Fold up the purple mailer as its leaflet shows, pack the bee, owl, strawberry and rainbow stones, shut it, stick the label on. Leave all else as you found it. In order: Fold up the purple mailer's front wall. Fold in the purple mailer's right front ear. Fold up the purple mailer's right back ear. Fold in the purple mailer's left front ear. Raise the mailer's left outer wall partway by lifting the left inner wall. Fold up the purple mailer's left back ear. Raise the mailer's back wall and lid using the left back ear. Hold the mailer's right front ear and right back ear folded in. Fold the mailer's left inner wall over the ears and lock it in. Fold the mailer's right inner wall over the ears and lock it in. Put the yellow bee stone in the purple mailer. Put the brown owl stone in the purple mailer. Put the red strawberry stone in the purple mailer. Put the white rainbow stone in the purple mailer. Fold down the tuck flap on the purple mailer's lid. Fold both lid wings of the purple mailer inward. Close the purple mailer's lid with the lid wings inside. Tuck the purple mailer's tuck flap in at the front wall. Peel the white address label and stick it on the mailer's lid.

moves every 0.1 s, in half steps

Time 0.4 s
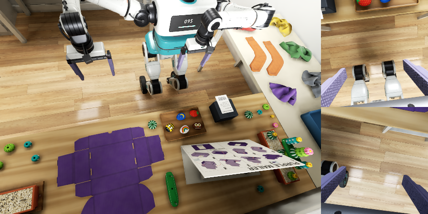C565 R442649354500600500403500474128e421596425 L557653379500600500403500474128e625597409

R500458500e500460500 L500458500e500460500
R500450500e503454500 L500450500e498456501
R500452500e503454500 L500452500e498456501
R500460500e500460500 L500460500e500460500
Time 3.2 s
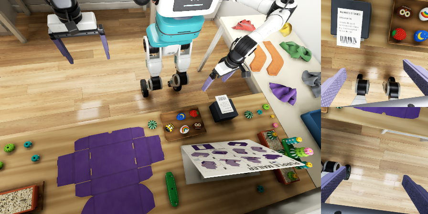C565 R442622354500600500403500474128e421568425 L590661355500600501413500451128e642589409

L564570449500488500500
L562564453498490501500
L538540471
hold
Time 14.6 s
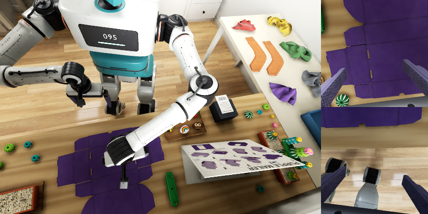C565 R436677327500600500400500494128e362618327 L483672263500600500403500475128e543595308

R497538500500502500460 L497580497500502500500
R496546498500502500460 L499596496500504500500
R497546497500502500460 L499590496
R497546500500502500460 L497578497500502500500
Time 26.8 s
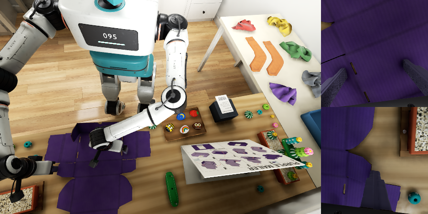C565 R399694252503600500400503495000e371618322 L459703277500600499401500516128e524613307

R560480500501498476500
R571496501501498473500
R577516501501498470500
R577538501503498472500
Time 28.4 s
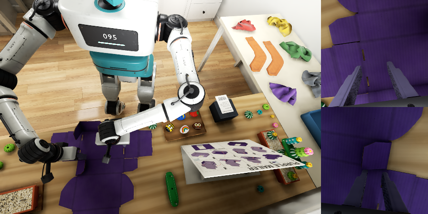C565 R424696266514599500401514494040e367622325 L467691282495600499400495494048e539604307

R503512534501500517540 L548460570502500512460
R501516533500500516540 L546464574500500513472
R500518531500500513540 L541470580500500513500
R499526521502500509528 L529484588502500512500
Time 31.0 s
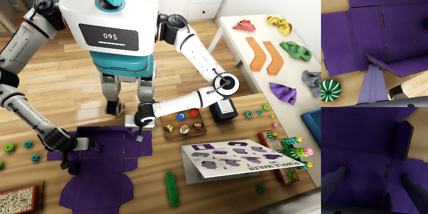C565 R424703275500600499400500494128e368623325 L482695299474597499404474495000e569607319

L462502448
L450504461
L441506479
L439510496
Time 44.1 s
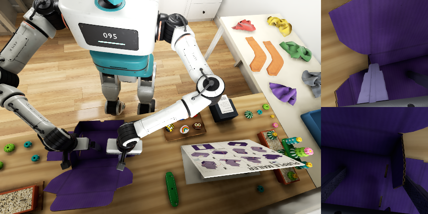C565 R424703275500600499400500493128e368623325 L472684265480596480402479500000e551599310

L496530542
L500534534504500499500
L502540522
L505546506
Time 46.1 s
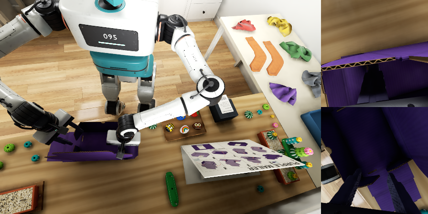C565 R419681288514599495453502412057e350614336 L470688273480596481402479499000e551600310

R483504517494430492491
R483506517494432492500
R486512514493438495500
R491522505496462498500
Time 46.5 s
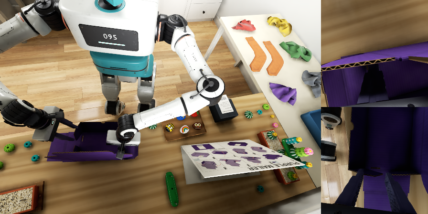C565 R415682292520598498501498400048e345615342 L470688273480596481402479499000e551600310

R496530493
R499526477
R502524467
R502528462e519504479
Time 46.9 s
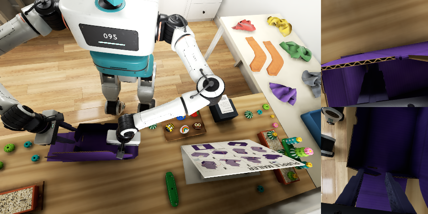C565 R415684287521598499507497400048e347616340 L470688274479596481402479499000e551600310

R502532465
R504534473501500502500
R508536485501500502506
R519534497
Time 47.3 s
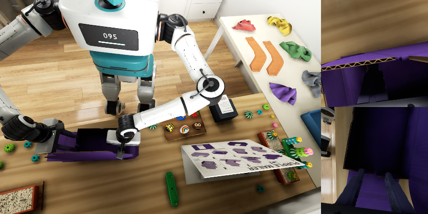C565 R416688280521598499507497400047e351617336 L470688273479596481402479499000e551600310

R528534505 L505522503506498495500
R522536508 L514496523522496479500
L523462540534494466500
L536430537527496483500
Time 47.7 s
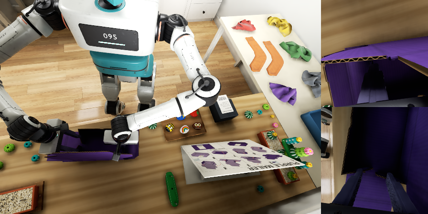C565 R419688280521598498506497400054e353618335 L473685279493600494400492495000e545597309

L554426528512498505510
L572444518504500523500
L577466514501500533526
L581490513501500538500
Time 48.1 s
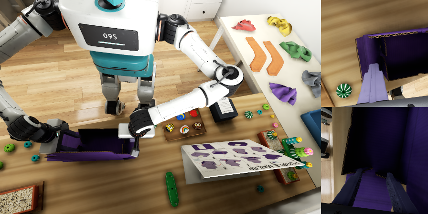C565 R420688280521598498506497400054e353618335 L487672284479598498402479494002e567594319

L581512513501500541540
L566536510499500543522
L545554507499500545518
L520568502499500543500
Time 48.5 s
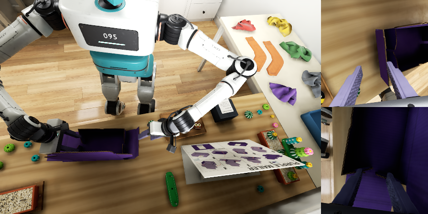C565 R420688280521598498506497400054e353618335 L501678287449586497414449494060e589606339

L502570496499500537500
L493546495498500523500
hold
R504534507 L500502497
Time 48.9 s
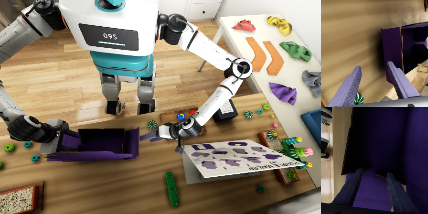C565 R420688280521598498506497400054e353618335 L501687287434575495425434495060e592613344

hold
L497502497
L480502491500502500500e489494481
L462502485500502503500
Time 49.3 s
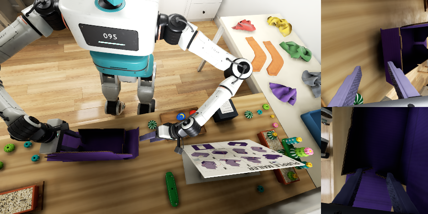C565 R420688280521598498506497400054e353618335 L499687287434575496425434496060e591612342

L453502482501502504500
L452502483501502504497
L451502488
L451502491500500503491
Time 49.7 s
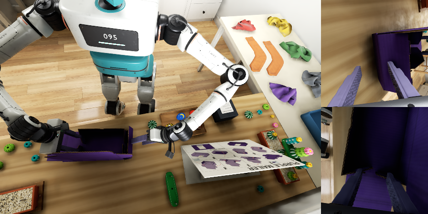C565 R420688280521598498507497400054e353618335 L489687283432573497427432497057e586614335

L451502491500500500500
L452504493501500494496
L454506494502500483500
L458508496502500475500
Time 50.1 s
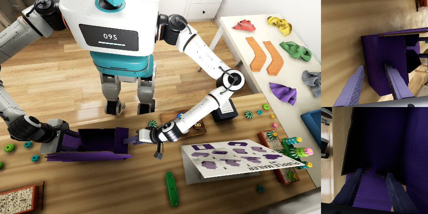C565 R420688280521598498507497400054e353618335 L479686283435576497424435497047e579613328

L463510497502500467500
L471512496501500463500
Re504510499 L476514496501500460500e420452447
L480516498503498463500e418460454
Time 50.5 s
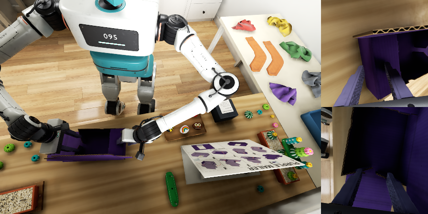C565 R420688280521598498507496400055e353618335 L473687282456590498410456497047e565603317

L487512497501498476500e447474474
hold
hold
L502506499502500499500
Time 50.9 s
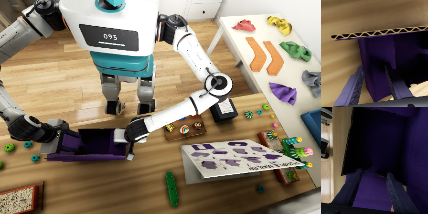C565 R420688280521598498507496400055e353618335 L471688282465594498406465496047e558600313

L502508499500500497494
L499516498493500488500
L496526498483498480487
L496528498480498475500
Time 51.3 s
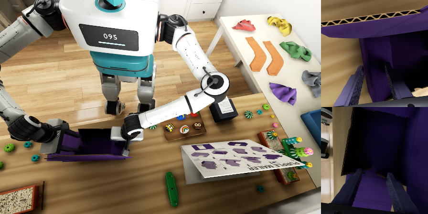C565 R420688280521598498507496400055e353618335 L470690282474596489404474498040e554598312

L500528500480498475477
L501526502478496477500
L496528501476496481490
L498528501476496481490
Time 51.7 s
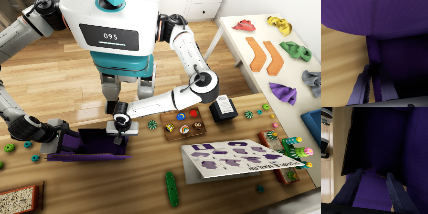C565 R420688280521598498507497400055e353618335 L472692282493595471400492497018e544593309

L498528501477496485491
L504534499481496490491
L505538496486498493492
L506544495495500497493
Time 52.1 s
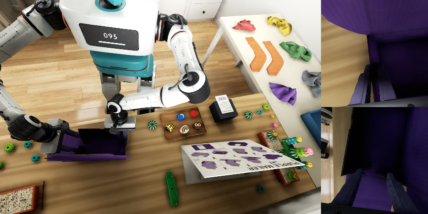C565 R420688281521598498507496400055e353618335 L473693282502590457400500495014e535592308

L505546493502500499493
L505544493
L503542495504500499494
L503540495503500500495
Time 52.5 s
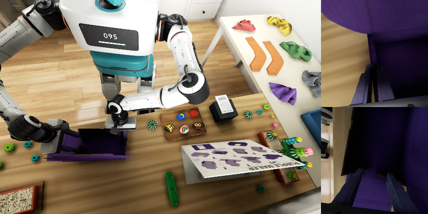C565 R420688281522598498507496400055e353618335 L473694282502590457400500496010e535593307

L502536496503500500495
L502534496503498497495
L502534496503498497500
hold
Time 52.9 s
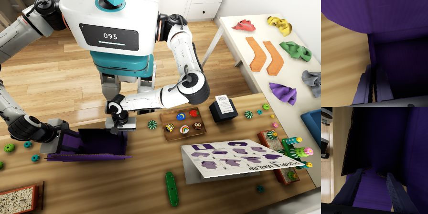C565 R420688281521598498507496400055e353618335 L474694282502590457400500496008e535593307

hold
hold
hold
hold
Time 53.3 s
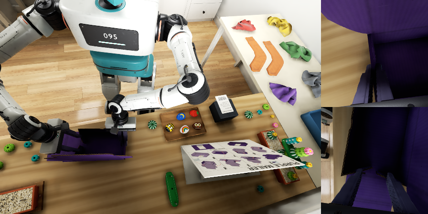C565 R420688281521598498507496400055e353618335 L474695282502590457400500496008e535593307

hold
R501530504
R506506498
R512480490504504502490
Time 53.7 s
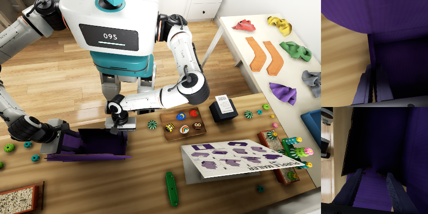C565 R421687281521598499507498400054e353618334 L474695282502590457400500496008e535593307

R520466486506524501500
R521466488507546502480e516476482
R522482495510558502500
R523494496511564504488
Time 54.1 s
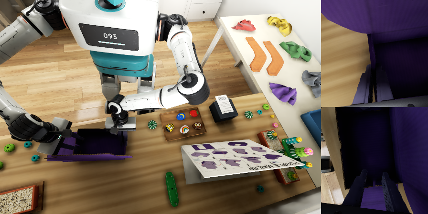C565 R425680279519598498472503404024e356614331 L474695282502590457400500496008e535593307

R523498499511568504500
R523498499510568502489
R521498501511568501500
R523498502513568503489
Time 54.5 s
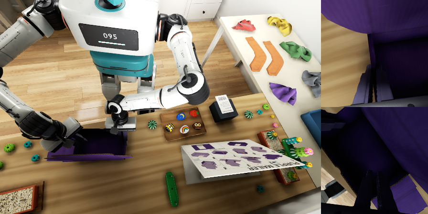C565 R431679280515599497429509430000e360614328 L474695282502590457400500496008e535593307

R526498499513568503500e524496482
R533498496512566498500e523494484
R552502491509564490500
R575504484507562481500
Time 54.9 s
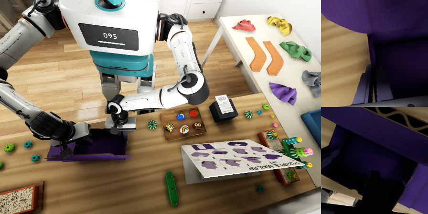C565 R440678280518598497405516473000e365614324 L474695282502590457400500496008e535593307

R593506480506548479500
R603508480505530478500
R608510480503514479500
R602514482500504482500e557518478
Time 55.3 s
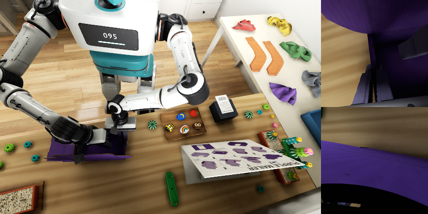C565 R463679276532595495405532493000e376619320 L474695282502590457400500496008e535593307

R581524485500500484500e545518486
R555536488499500490500
R525542492501500494500
R503540495
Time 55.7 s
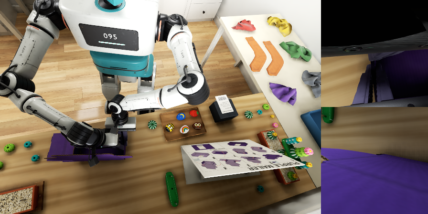C565 R473685275538592496408538493000e384623318 L474695282502590457400500496008e535593307

R492540494
R489552493 L499534496503498500510
R488554495
hold
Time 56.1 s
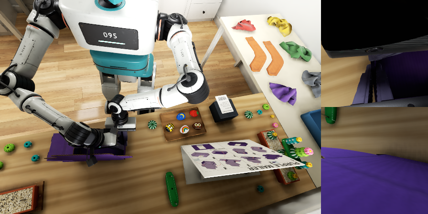C565 R473685275541591495409541492000e383625319 L474695282502590457400500496008e535593307

hold
L499534496503498500505
L501514492501498502492
hold
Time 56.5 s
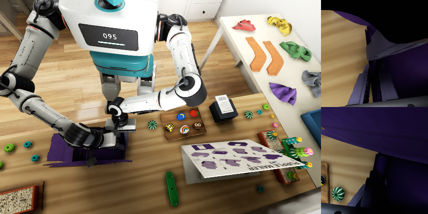C565 R473685275542591496409541493000e383625319 L473698281502591458400500495014e534595307

L502502496500500500500
hold
hold
R492534494 L502504496500500500495
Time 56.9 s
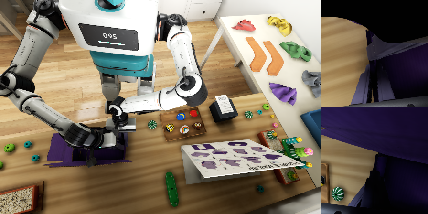C565 R473685275541591497409541493000e383625319 L473698281502591458400500496010e534595307

R495520494 L502504496500500500495
R496516495
hold
R496516495
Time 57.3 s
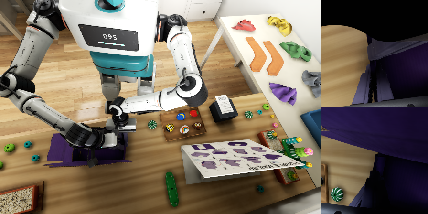C565 R473685275539592496408539493000e384625318 L474698281502591458400500496009e535595307

R496518495
R495524497
R493534495
R492542496
R489550496 L500504497500500500504
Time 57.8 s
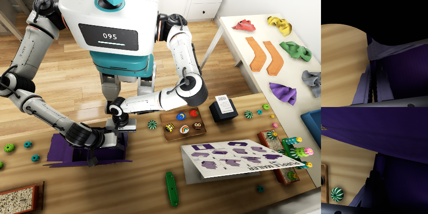C565 R473685275540591496409540493000e383625319 L474698281502591458400500496009e535595307

R489552496
hold
hold
hold
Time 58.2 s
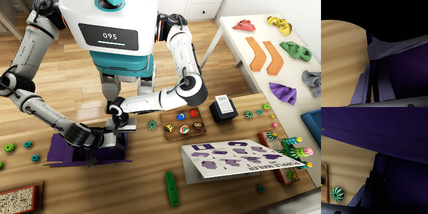C565 R473685275541591496409541493000e383625319 L474698281502590457400500496013e535595307

hold
hold
hold
L501502494502500499503
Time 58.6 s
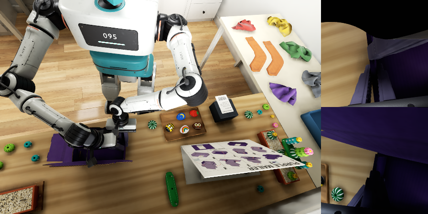C565 R473685275541591496409541493000e383625319 L474698281502590457400500496013e535595307

hold
hold
hold
L502504496501500502503
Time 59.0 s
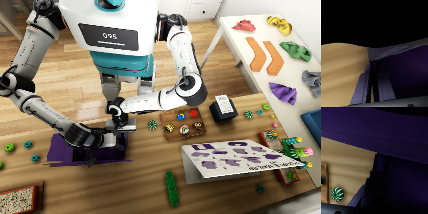C565 R473686275541591496409541493000e383626319 L474698281502591458400501496013e534595307

L502504496501500502503
L500504497500500500494
hold
L500504497
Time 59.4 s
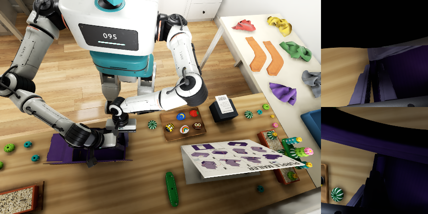C565 R473686275541591496409541493000e383626319 L474698281502590457400500496010e534595307

hold
hold
R492522496
R492498496
